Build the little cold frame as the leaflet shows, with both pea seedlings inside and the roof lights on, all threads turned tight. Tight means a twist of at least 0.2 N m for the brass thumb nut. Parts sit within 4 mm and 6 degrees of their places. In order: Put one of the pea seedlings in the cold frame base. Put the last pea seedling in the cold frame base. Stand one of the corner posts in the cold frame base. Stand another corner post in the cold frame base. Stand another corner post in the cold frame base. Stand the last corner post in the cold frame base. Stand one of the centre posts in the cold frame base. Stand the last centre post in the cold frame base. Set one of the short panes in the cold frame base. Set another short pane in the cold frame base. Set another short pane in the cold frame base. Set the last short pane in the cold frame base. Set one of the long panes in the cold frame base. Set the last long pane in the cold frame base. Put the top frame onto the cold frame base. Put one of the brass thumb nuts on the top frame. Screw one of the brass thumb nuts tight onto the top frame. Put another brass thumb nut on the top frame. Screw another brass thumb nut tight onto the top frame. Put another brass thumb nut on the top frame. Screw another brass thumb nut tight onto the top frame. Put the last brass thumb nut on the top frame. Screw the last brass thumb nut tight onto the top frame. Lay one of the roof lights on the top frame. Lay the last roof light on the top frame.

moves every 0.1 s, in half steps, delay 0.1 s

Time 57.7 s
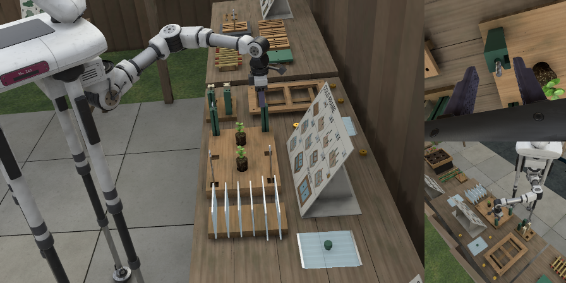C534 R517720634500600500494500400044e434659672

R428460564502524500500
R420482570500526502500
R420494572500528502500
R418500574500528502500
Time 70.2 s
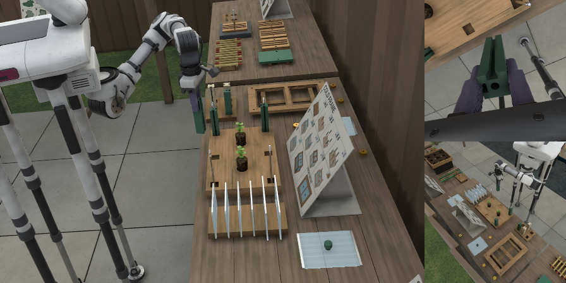C534 R464686566499600500479500402028e439646651

R527488420500472500500e561496425
R521506435500478498500e552514441
R513526458499484498500e535522468
R507536481498492500500e519522490
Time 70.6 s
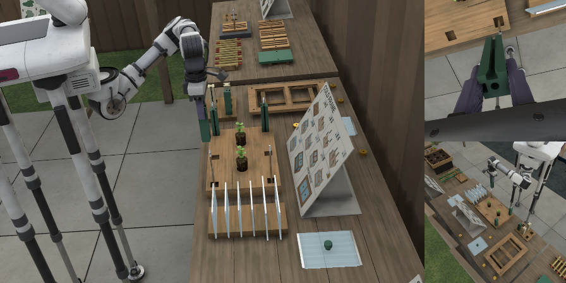C534 R468687552500600501496501400028e450647638

R503530495
R500516498
hold
hold
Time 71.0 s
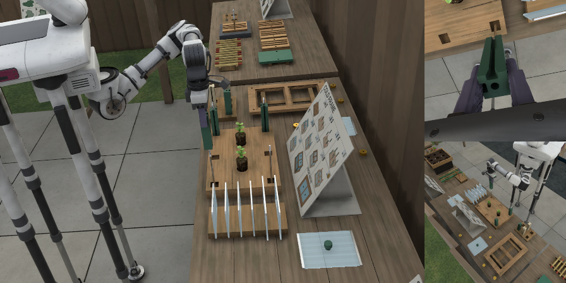C534 R469691551500600500497500400028e451649638

hold
R500506500
R500514500
R500522500
R502530500
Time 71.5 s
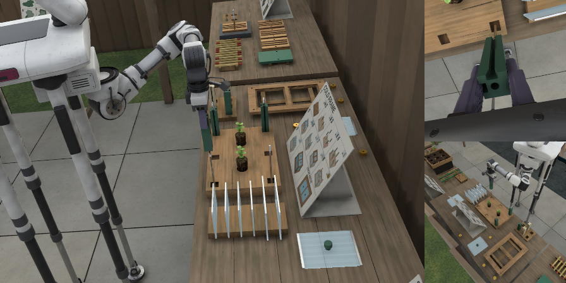C534 R469694551500600500497500400028e452650638

R500542500
R500554500
R500570500
R500582500
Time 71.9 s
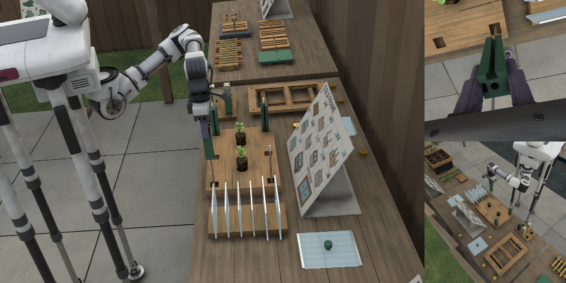C534 R469705551500600500497500400028e453655639

R500582500
R500574500
R500560500
R498544500e508526502
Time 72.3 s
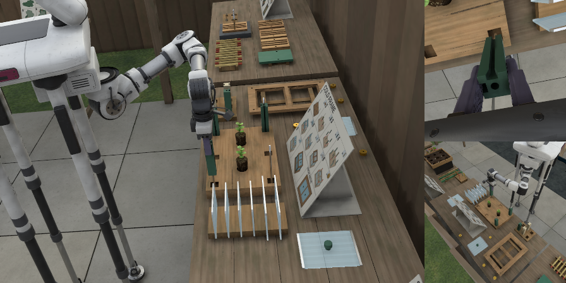C534 R469721551500600500497500400028e455661640

R498526500
R498512500
R498504501
hold
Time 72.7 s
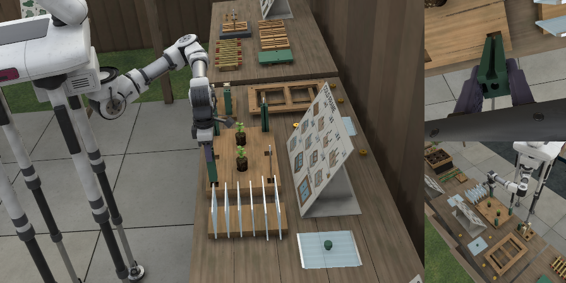C534 R469725551500600500497500400028e456664640

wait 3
R498506500
R498512500500498500500
R498518500
R498520501
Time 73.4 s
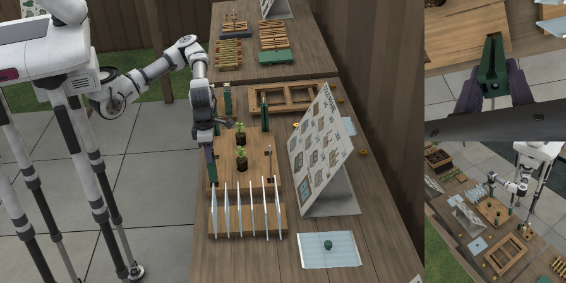C534 R469727551500600500498500400028e456665640

R498516501
R498510501
R498506500
R498506500
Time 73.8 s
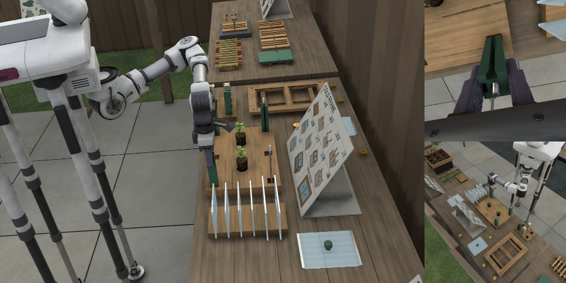C534 R469730551500600500498500400028e456666640

R498506500
R498504501
R498504501
R498506501
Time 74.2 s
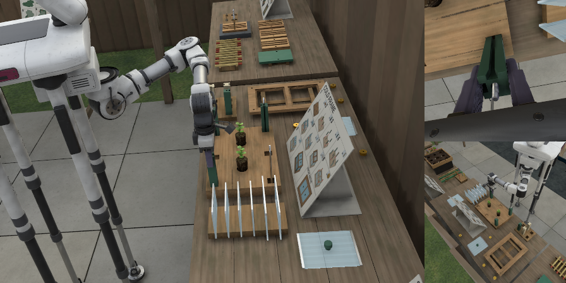C534 R469731551500600500498500400028e456666640

R498508500
R498510500
R498512501
R498512501
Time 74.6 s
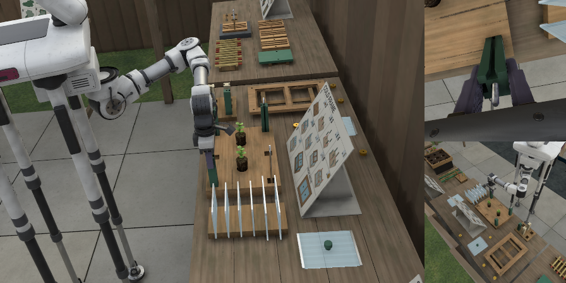C534 R469734551500600500498500400028e457667640

hold
hold
R498504501500500500516
hold
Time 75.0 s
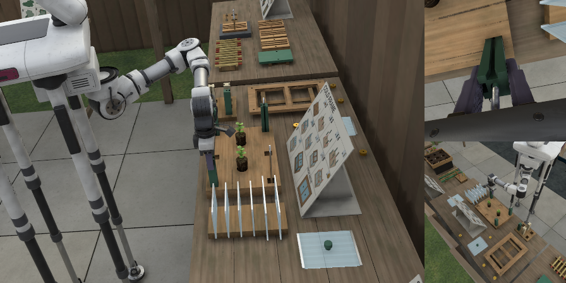C534 R469734551500600500498500400028e457668640

hold
hold
hold
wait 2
R500490500
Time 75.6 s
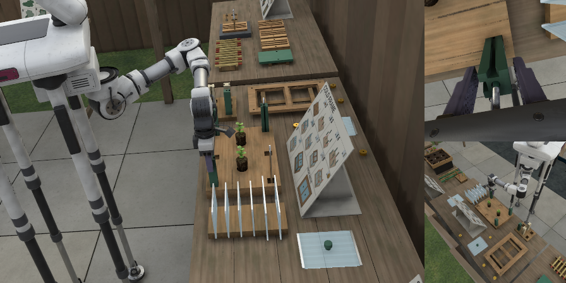C534 R469735551500600500498500400044e457668640

R500478500
R502456500
R501436504502502500500
R502418517502506500500
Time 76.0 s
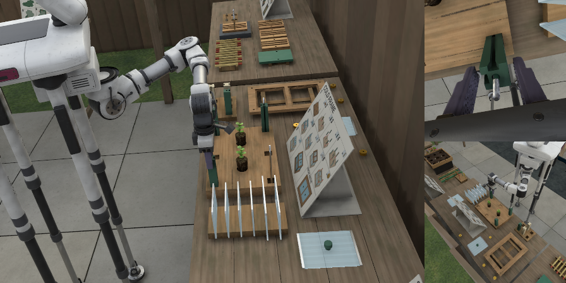C534 R469728552500600500498500400044e455663641

R504412532500510500500
R506424557500520500500e461486546
R508446581500530500500e454508560
R512472598502534500500e446526573
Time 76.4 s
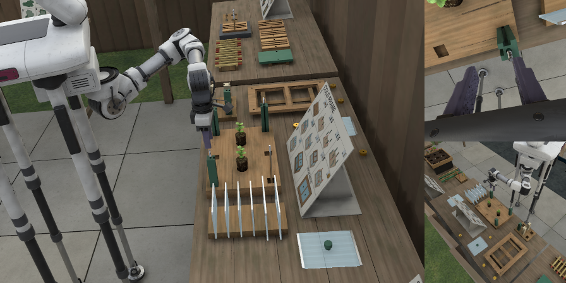C534 R470711561500600500486500401044e448660650

R513494604502538500500e442534574
R514506607502538500500e434534574
R513508609502538500500e421508567
R513508609502538500500e418508562
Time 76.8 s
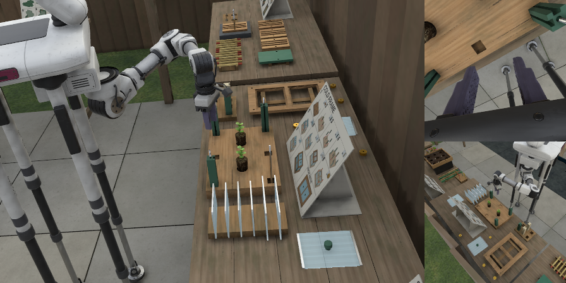C534 R473709583500600500460500408044e433665665

R513506609502540500500e419502551
R513508609502540500500e421500544
R513508609502540500500e428512537
R514508607500538500500e430508532
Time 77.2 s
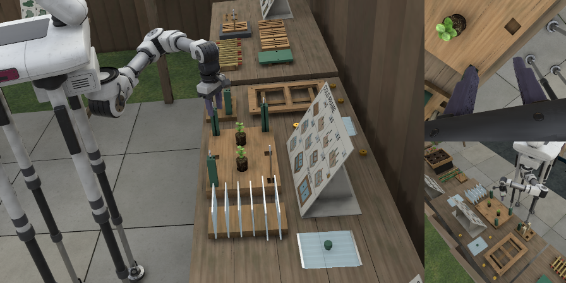C534 R476711607500600500435500424044e417667676

R514508607500538500500e432498524
R513506609502540499500e441506520
R513506609502540500500e452520519
R513508609502540500500e459518514
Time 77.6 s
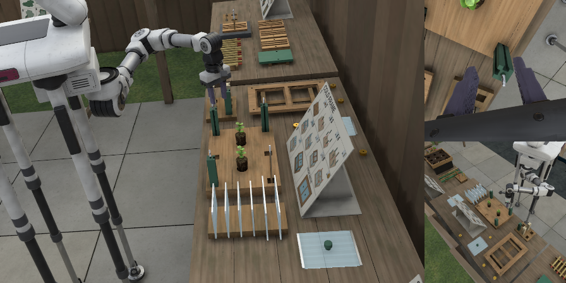C534 R479713630500600500416500446044e404669680

R513508609502538500500e459494508
R513508609502538500500e464490505
R513506609502540499500
R514506607502540499500
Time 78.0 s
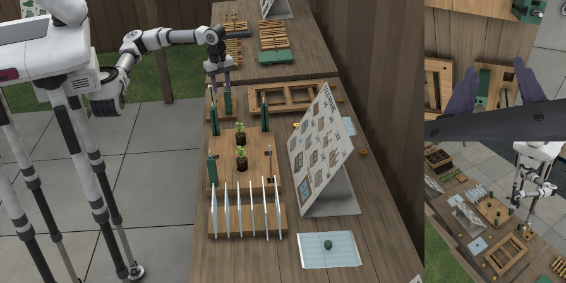C534 R481714653500600500404500471044e397670682

R513508602502536500500
R511522587502532500500
R509536568500526500500
R508544543500516500500
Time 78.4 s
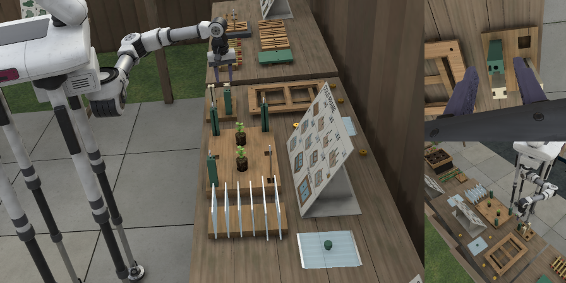C534 R484718673500600500400500497044e395674683

R505542520
R503530505502502499500
R500516500
R500506500
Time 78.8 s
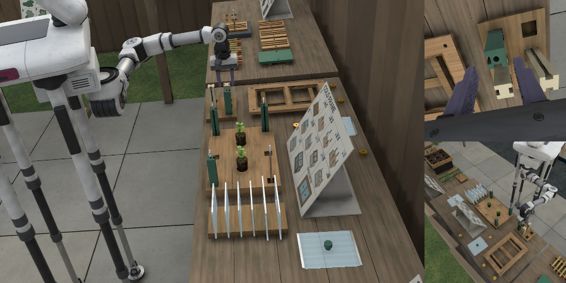C534 R485726678500600500400500502044e395677683

hold
hold
hold
R500506500
R500514500500500502500
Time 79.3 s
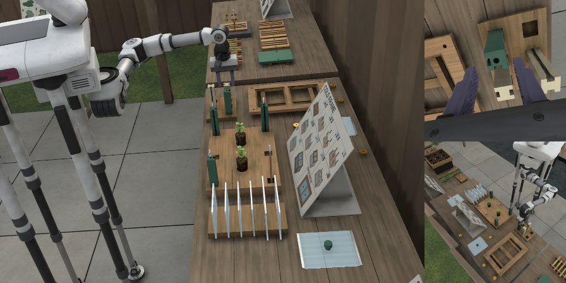C534 R485726678500600500400500502044e395678684

R500528500
R500538500500500502500
R498542500
R498542500
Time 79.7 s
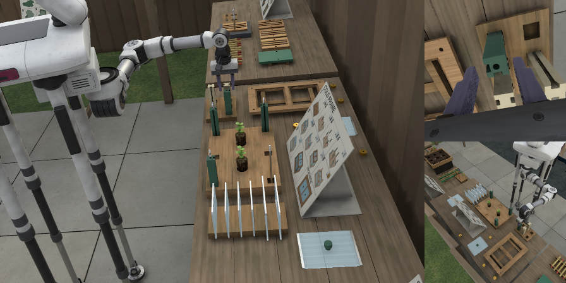C534 R484733678499600500400499502044e395681684

R500536500
R500526500
R500516500
R500508500
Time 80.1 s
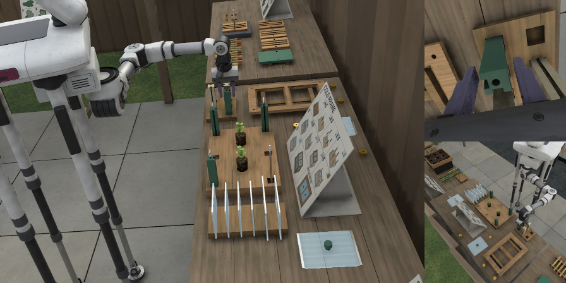C534 R484740677499600500400499502044e395684684

hold
hold
hold
R500500500498500500460
R500500500498500500460
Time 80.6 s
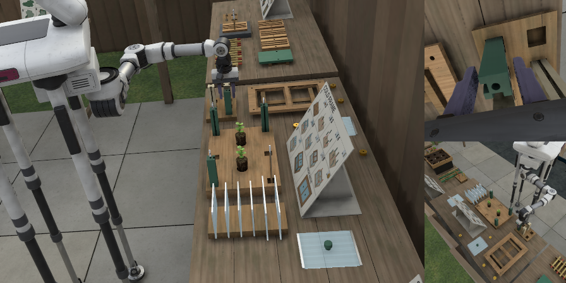C534 R484740677499600500400499502044e395684684

R500500502500500500460
R500500502500500500464
R500500500
hold
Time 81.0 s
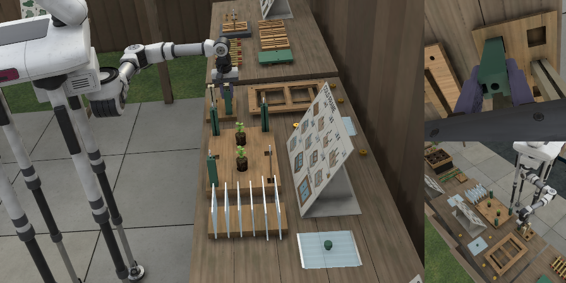C534 R484740678499600499400499502028e395684684

hold
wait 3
R500490500
R500476500
R500452498
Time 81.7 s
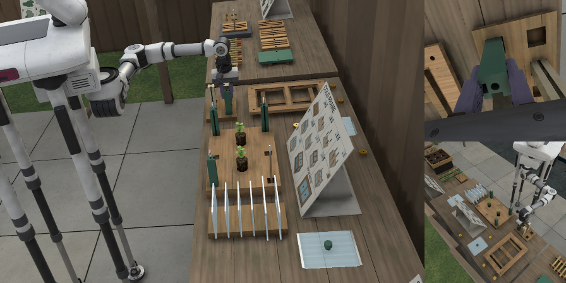C534 R484739678499600499400499502028e395683684

R502434490502498500500
R508422469500490500500
R514422446500480500500
R522438423500472500500
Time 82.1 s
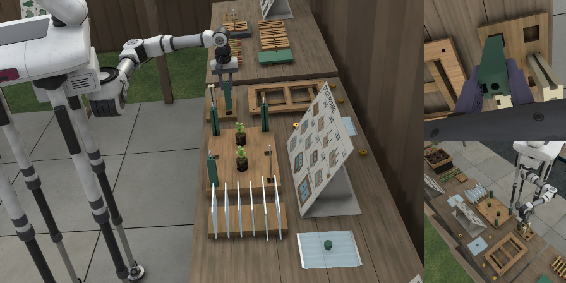C534 R485724673499600499400499496028e398675683

R526456406500468500500
R529464396498464501500
R529464394498464500500
R529466394500464500500e557476478
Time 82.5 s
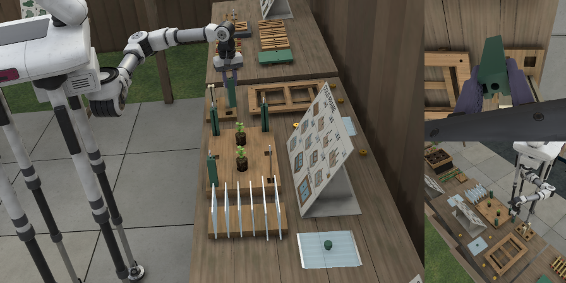C534 R491714653499600499404499472028e408668679

R527468395500462500500
R529468396498462500500
R529466396498464500500
R529464394498464500500
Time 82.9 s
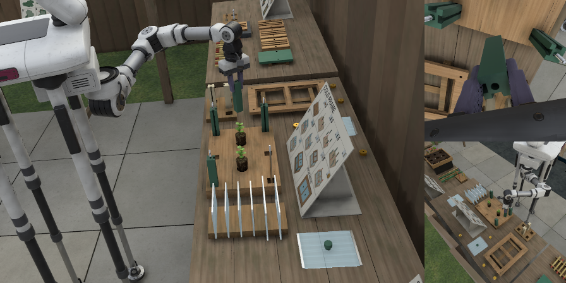C534 R497707631499600499415499447028e421662672

R529464394500462500500
R529466396500462500500
R529466396500462498500
R529466396500464498500
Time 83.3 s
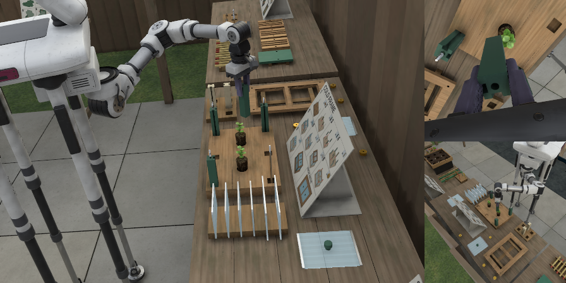C534 R504699605499600500436500423028e434653660

R529466396498464500500
R529466396498464500500
R529464396500462500500
R529464396500462500500e560498418
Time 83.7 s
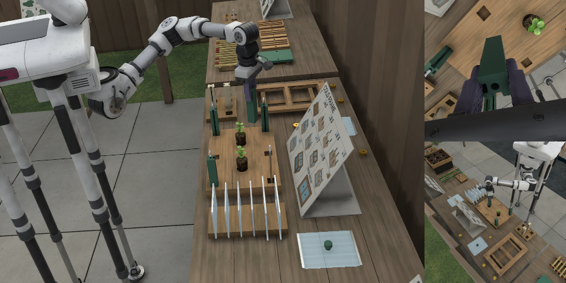C534 R510692586499600500455500410028e446647644

R531464396498464500500e556506417
R530468400498464500500e545494412
R527470404500466498500
R522484413500470498500
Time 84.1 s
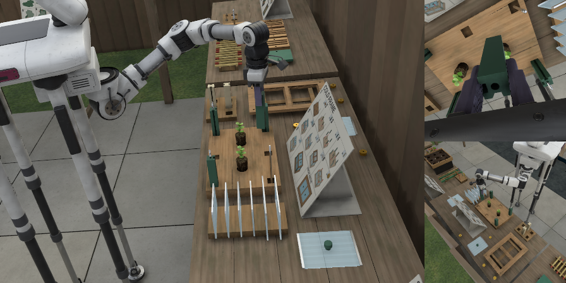C534 R516684561499600500484500401028e456646625

R520504431500476500500
R513526456500484500500
R505538479
R502530492498498500500
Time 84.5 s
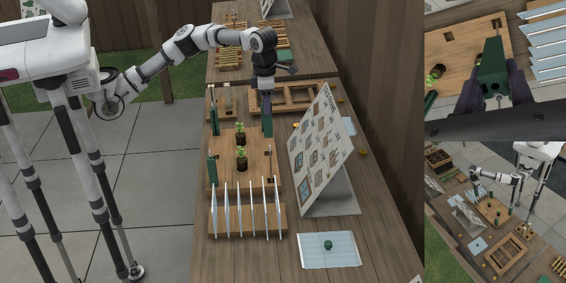C534 R519687551499600501497501400028e460647616

R502516499
hold
R500502500
hold
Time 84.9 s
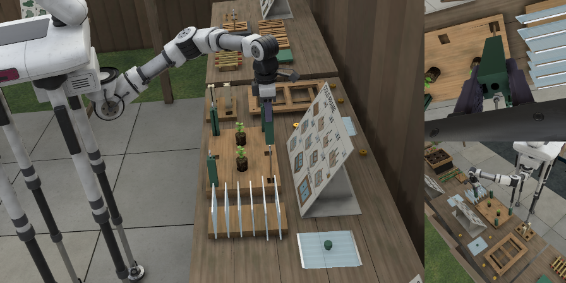C534 R519691550499600500497500400028e460648616

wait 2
R498504501502498499500
R498512501
R500522500
R500530500
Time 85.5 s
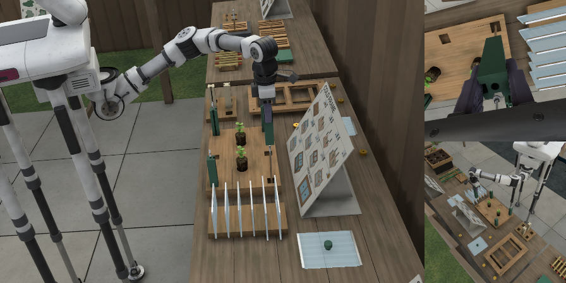C534 R519693550500600501498501400028e460649617

R500540500
R500552502
R500570500
R500582500
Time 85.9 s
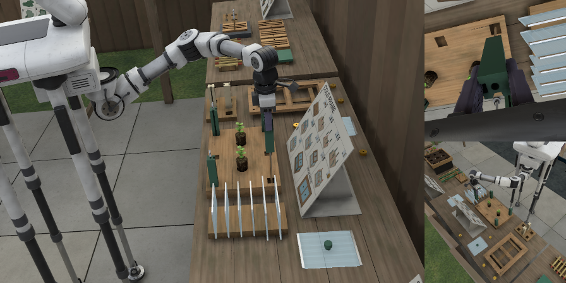C534 R519702550500600501498501400028e462654619

R500586500
R500580500
R500564500
R500548500
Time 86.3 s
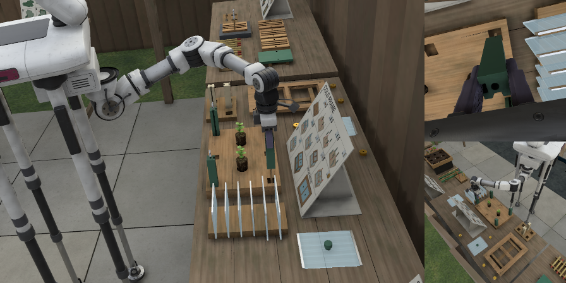C534 R519720550500600501498501400028e464661621

R500530500
R500514500
R500504500
hold
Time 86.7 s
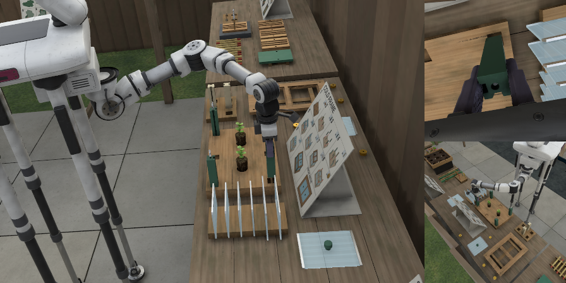C534 R519726550500600501498501400028e464663621

hold
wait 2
R500504500
R500512500
R500518500
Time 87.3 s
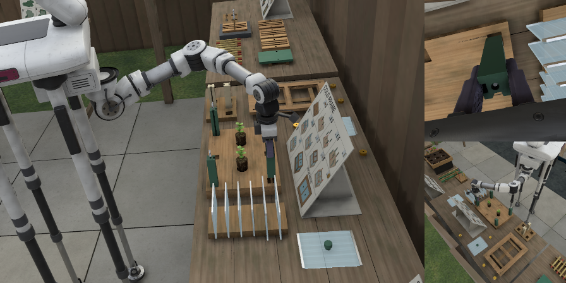C534 R519726550500600501498501400028e464663621

R500520498
R500518498
R500512500
R500506500
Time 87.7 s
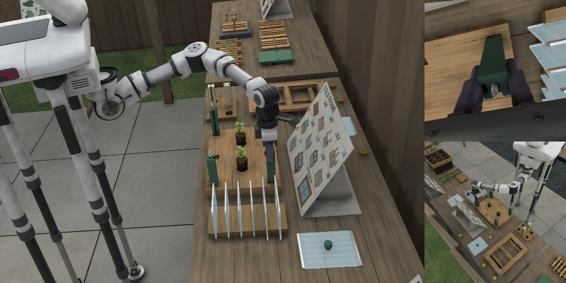C534 R519730550500600501498501400028e465665621

R500504500
R500504500
R500504500
R500504500
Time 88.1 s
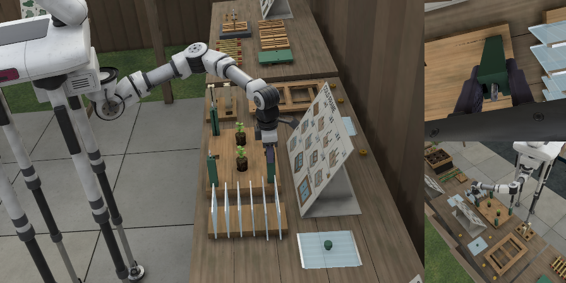C534 R519731550500600501498501400028e465666621

R500506500
R500510500
R500514500
R500520500
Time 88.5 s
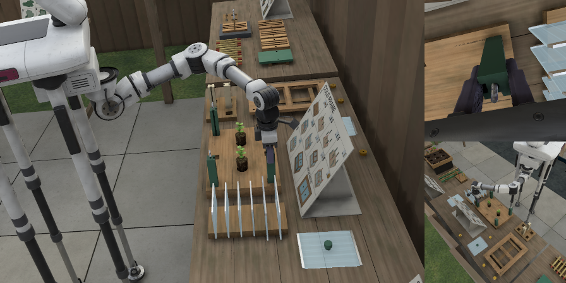C534 R519732550500600501498501400028e465666621

R500524500
R500526500
hold
hold
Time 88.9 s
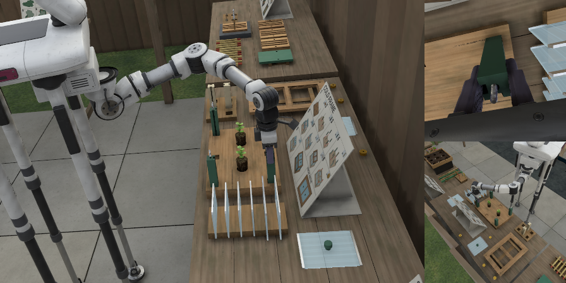C534 R519732550501600501498501400028e465666621

hold
R502512500
R502502500
R500488500
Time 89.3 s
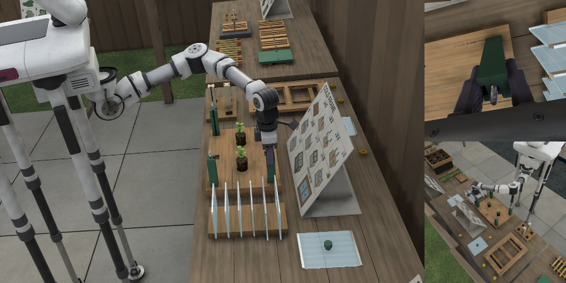C534 R519732550500600501498501400028e465666622

R500474500
R500470500
R500482500
hold
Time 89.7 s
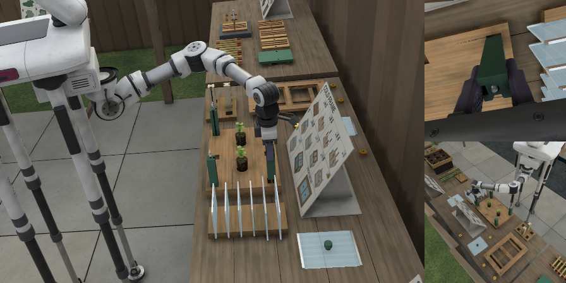C534 R519728550500600501498501400028e464664621

R500502500
hold
hold
hold
R500504500
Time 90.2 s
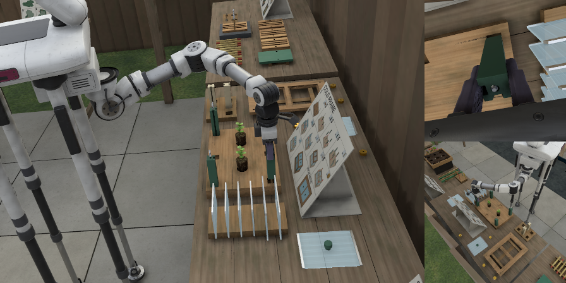C534 R519728550500600501498501400028e464664621

R500510502
R500514502
R500516500
R498512500
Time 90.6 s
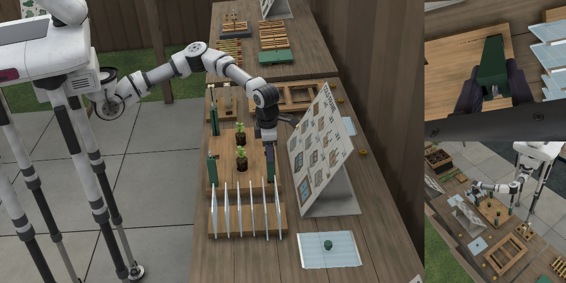C534 R519731550500600501498501400028e465665622

R498508500
R500504500
R500506500
hold
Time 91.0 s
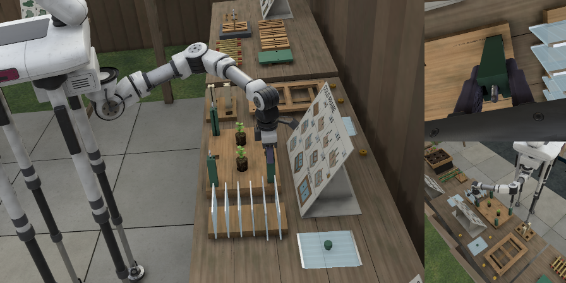C534 R519732550500600501498501400028e465666622

R500504500
R500504500
R500506500
R500504500
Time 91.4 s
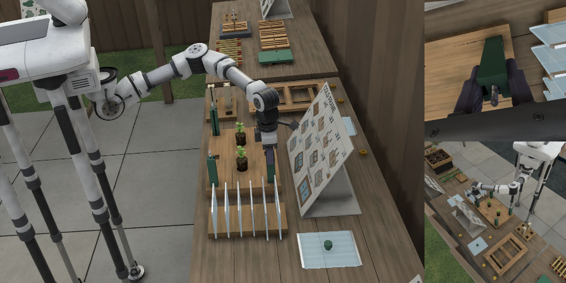C534 R519733550500600501498501400028e465666622

R500504500
hold
hold
hold
R500504500
